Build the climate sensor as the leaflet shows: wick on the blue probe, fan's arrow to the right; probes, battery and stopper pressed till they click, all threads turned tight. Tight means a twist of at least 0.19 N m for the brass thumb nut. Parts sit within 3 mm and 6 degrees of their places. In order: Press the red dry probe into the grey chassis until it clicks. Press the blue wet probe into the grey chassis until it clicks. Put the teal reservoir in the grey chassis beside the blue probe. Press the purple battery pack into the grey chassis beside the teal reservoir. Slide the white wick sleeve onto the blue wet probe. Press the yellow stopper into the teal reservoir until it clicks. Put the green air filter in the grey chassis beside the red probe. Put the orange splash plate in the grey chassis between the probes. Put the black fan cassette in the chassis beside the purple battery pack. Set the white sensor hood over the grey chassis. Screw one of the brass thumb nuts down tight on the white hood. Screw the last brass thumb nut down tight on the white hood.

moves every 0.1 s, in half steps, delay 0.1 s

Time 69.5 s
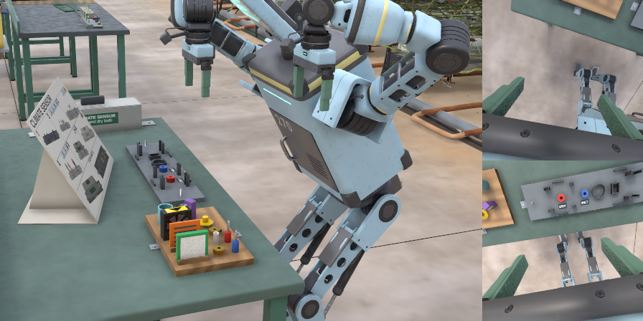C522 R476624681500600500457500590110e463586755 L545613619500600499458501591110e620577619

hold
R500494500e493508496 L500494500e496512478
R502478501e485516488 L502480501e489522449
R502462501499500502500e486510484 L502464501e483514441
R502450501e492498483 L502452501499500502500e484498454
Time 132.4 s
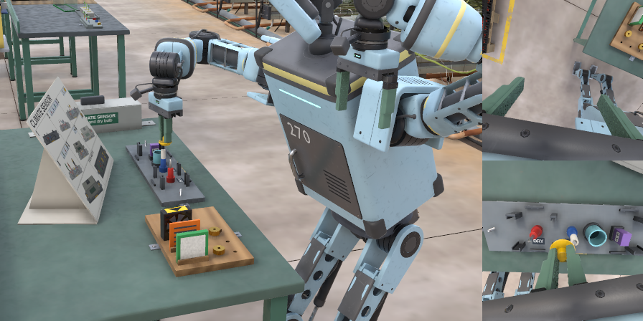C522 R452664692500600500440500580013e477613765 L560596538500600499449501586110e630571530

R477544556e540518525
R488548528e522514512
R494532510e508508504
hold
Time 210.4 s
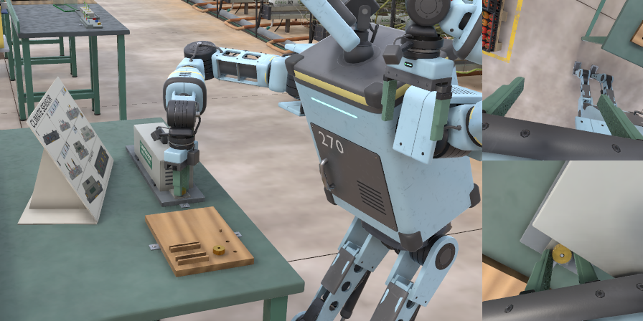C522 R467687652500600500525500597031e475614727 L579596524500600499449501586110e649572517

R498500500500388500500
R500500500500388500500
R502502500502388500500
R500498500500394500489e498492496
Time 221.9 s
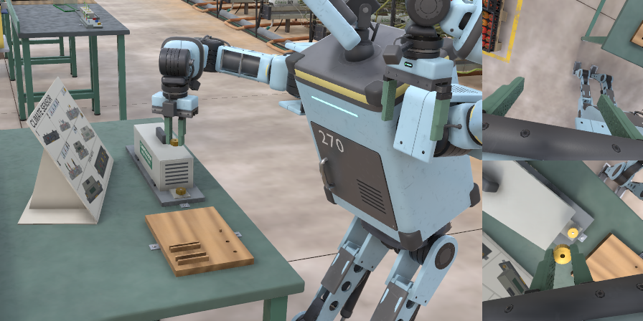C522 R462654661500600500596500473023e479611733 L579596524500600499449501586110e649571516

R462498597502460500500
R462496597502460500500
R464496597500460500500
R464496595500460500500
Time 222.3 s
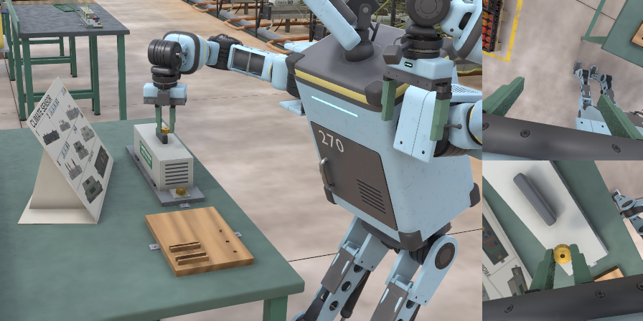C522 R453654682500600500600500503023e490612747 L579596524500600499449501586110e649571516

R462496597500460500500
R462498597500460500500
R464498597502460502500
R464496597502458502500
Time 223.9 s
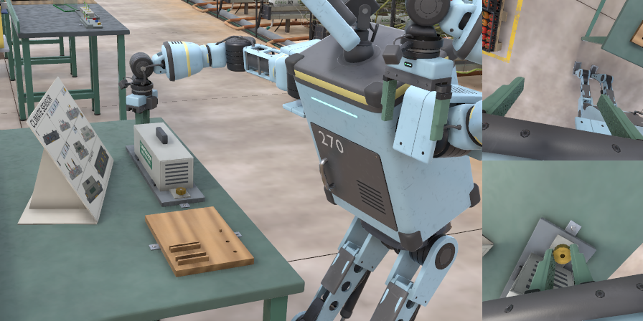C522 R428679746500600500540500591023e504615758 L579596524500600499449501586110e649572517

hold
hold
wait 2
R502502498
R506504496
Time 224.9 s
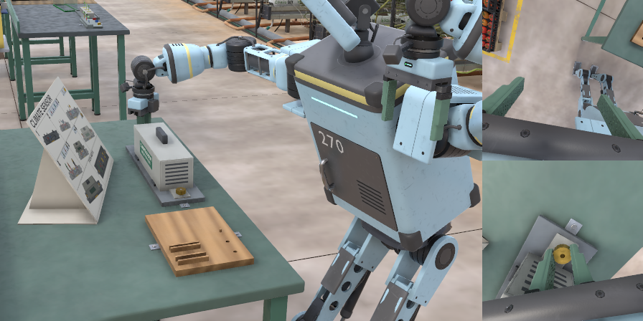C522 R430681745500600500540500592023e505615758 L579596524500600499449501586110e649572517

R506506496
R502508498
R500508498
R500508498
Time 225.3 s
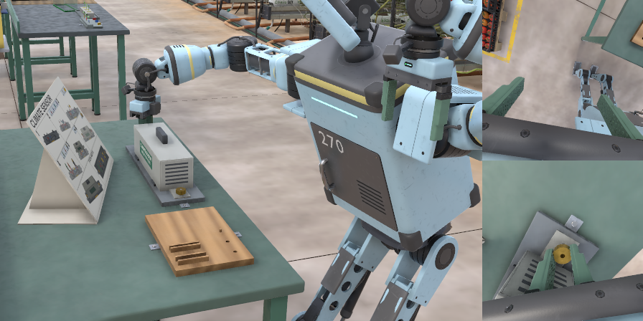C522 R431683744500600500540500592023e506615759 L579596524500600499449501586110e649572517

R500508500
R500510500
R500510500
R500508500
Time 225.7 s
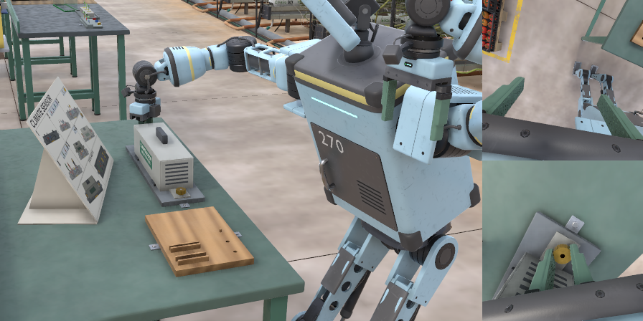C522 R431685744500600500540500592023e506615759 L579596524500600499449501586110e649572517

R500508500
hold
hold
R500502500500548500507
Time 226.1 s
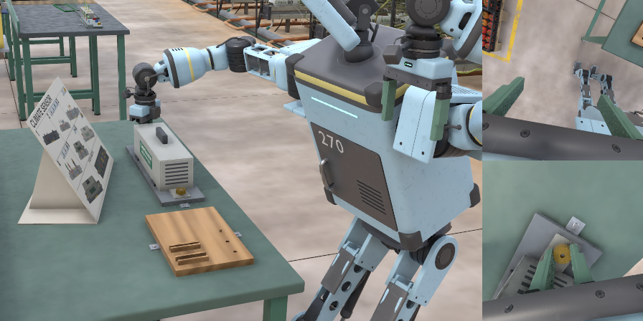C522 R431686744500600500540500592023e505615758 L579596524500600499449501586110e649572517

R500502500500596500500
R500502500500612500500
R500502500500614500500
R500502500500616500500
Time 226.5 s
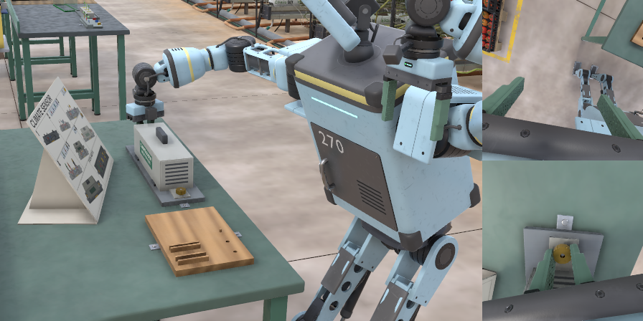C522 R431686744500600500583500556024e505615758 L579596524500600499449501586110e649572517

R500502500500616502500
R502502500500614502500
R502502500500614500500e502506502 Le500498500
R502502500500616500500
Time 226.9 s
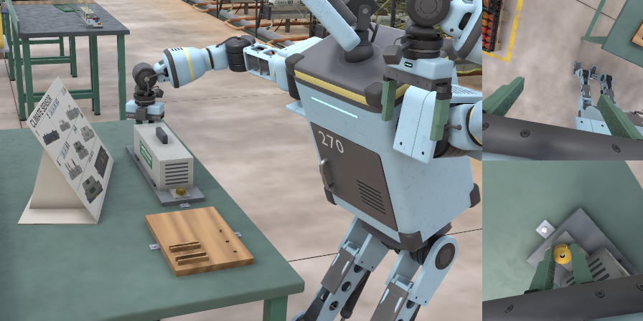C522 R431686744500600500596500473024e505614758 L579596524500600499449501586110e649572517

R502502500500618500500
R502502500500616500500
R502502500500614500500
R502502500500614500500
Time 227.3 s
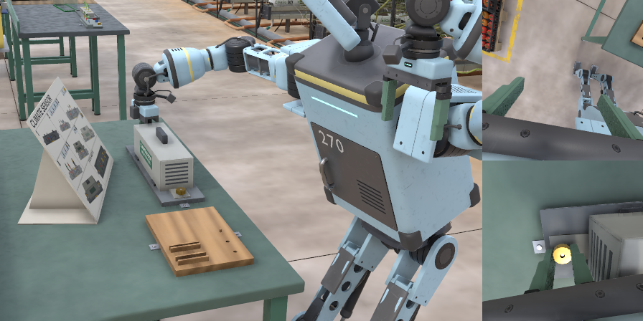C522 R430686744500600500541500409024e505615758 L579596524500600499449501586110e649571516

R502502500500614500500
R502502500500614500500
R502502500500614500500
R502502500500614500500
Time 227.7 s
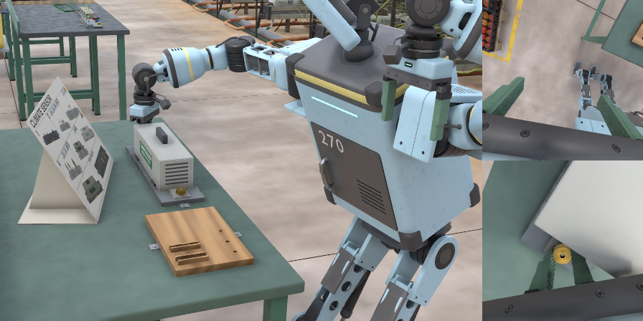C522 R430686744500600500457500410024e505615758 L579596524500600499449501586110e649571516

R502502500500614500500e504504502
R502502498500614500500
R502502498500614500500
R502502498500614500500
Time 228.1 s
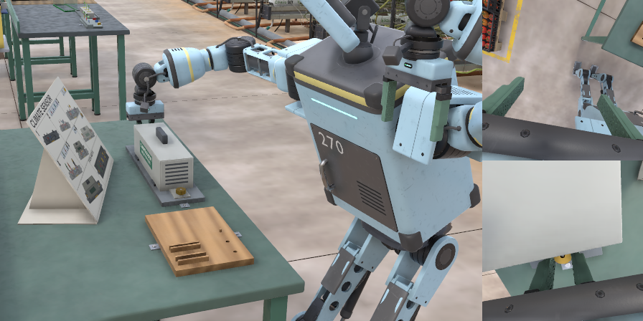C522 R431686744500600500403500475024e505615758 L579596524501600499449501586110e648572516

R502502498500614500500
R502502498500614500500
R502502498500606500500
R502502498500566500500
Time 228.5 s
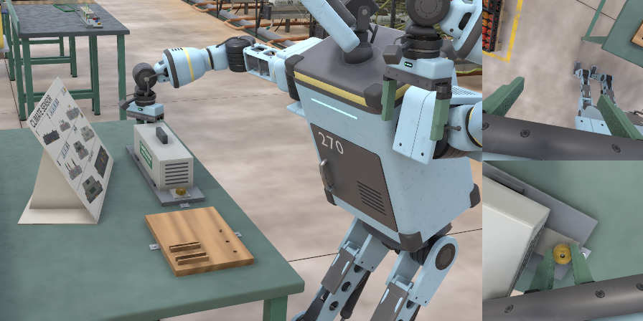C522 R431686744500600500418500558024e505615758 L579596524500600499449501586110e649572517

R502502498500524500500
hold
hold
R500500500500500500500
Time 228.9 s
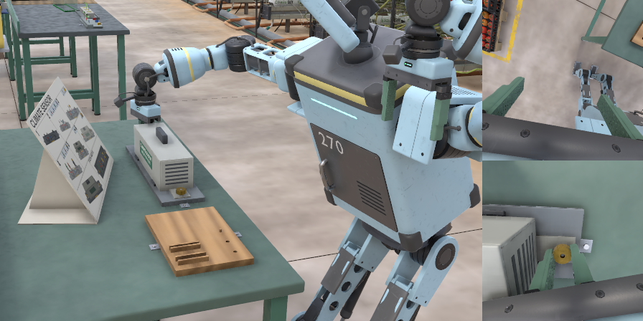C522 R431686744500600500440500580024e505615758 L579596524500600499449501586110e649572517

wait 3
R500500500500454500510
R500502498500410500508
R500502498500396500500
R500500500500392500500
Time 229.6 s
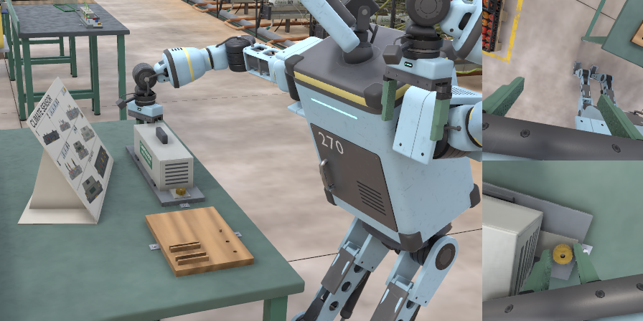C522 R431686744500600500417500555032e505614758 L579596524500600499449501586110e649572517

R500500500500388500500
R500500500500388500500
R500500500500388500500
R500500500500388500500
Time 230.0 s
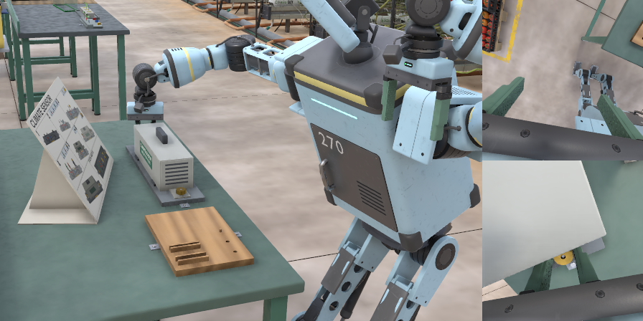C522 R431687744500600500403500475032e505614758 L579596524500600499449501586110e649572517

R500500500500388500500
R500500500500388500500
R500500500500388500500
R500500500500388500500e502506500 Le500500500
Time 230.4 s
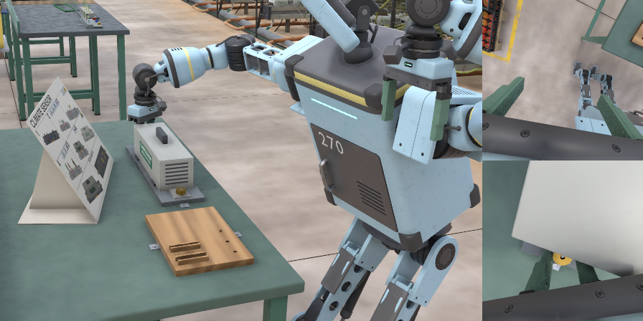C522 R431687744500600500456500410032e505614758 L579596524500600499449501586110e649572517

R500500500500388500500
R498500500500388500500
R500502500500388500500
R500500500500388500500
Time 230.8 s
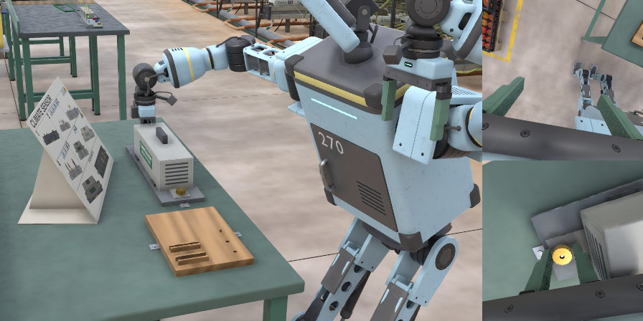C522 R431687744500600500539500408032e505614758 L579596524500600499449501586110e649572517

R500498500500388500500
R500500500500388500500
R500502500500388500500
R500500500500388500500
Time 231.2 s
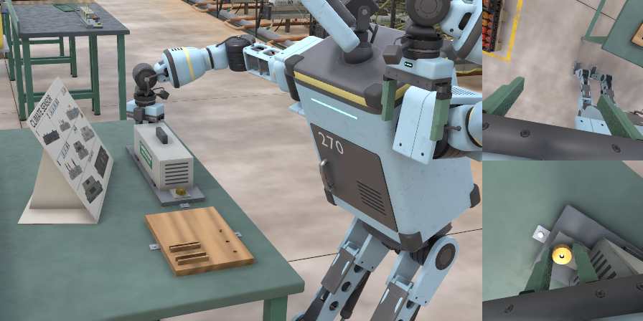C522 R431687744500600500595500469032e505614758 L579596524500600499449501586110e649572517

R500500500500388500500
R500500500500388500500
R500500500502388500500e500506500 Le500500500
R502500502502388500500
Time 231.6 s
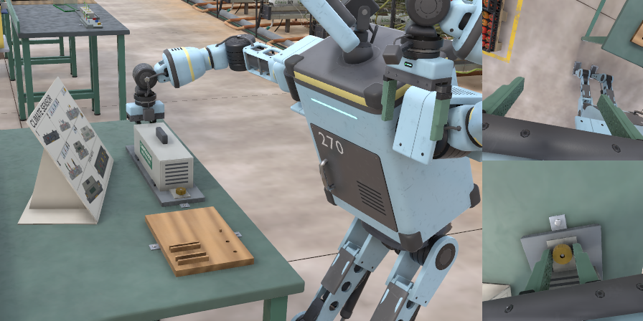C522 R431687744500600499586501551032e505614758 L579596524500600499449501586110e649572517

R500498500500390500489
R500500500500448498500
R500500500500540498500
R500500500500596500500
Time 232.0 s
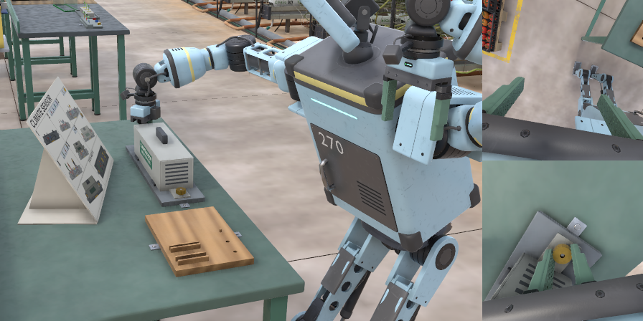C522 R431686744500600500535500594025e505614758 L579596524500600499449501586110e649572517

R500500500500610500495
R500500500500612500500
R500500500500612500500
R500500500500612500500
